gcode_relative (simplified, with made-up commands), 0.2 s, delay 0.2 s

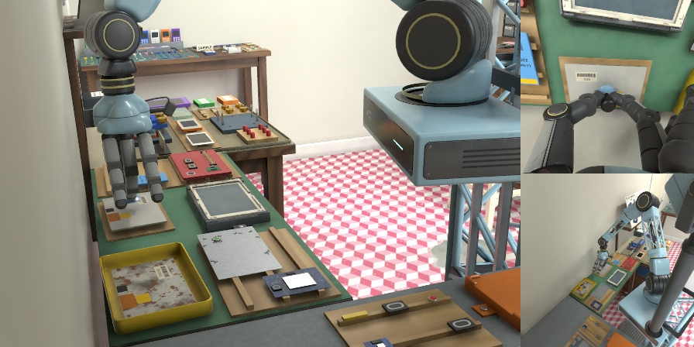R 633 -23 63, -1 5 -100, -29 95 6, 6, tips 0 -17 173, 30 126 155, 0 13 177, -30 125 157. Base. Camera 428 1025 442, -4 -94 -33, -100 5 -4

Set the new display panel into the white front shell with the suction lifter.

G91 G1 X-1.5 Y0.0 Z-11.7 A0.3 B0.2 C0.0 S0.0
